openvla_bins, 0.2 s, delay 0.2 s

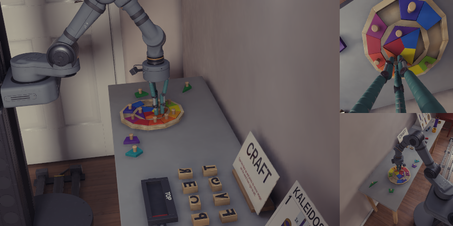R -44 -10 1901, 4 89 45, -46 -38 80, 14. Base. Camera 872, -4 -89 -44

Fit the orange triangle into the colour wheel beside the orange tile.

128 128 128 128 128 128 0 128 128 128
